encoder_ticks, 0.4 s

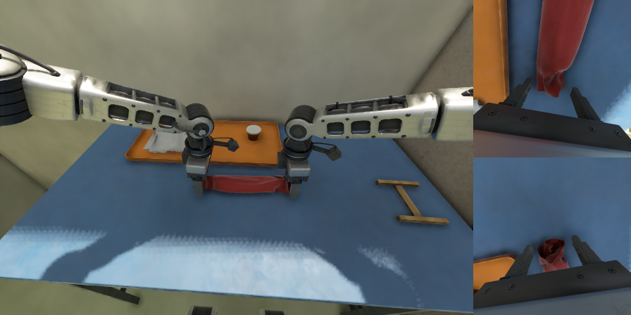R joints 94 30 -114 95 89 -73 -24, 450 -144 32, 0 -10 -99, -100 2 0, 76. L joints 98 25 -120 94 -86 68 -24, 449 121 31, 0 9 -100, -100 1 0, 76. Torso joints 384. Base. Camera 121 4 460, 70 3 -71, 4 -100 0
3115,2388,752,3131,3061,1215,1777,76,3166,2328,681,3119,1072,2818,1777,76,384,0,0,2048

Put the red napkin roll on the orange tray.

3089,2380,745,3115,3040,1235,1778,76,3140,2321,671,3106,1052,2798,1781,76,384,0,0,2048
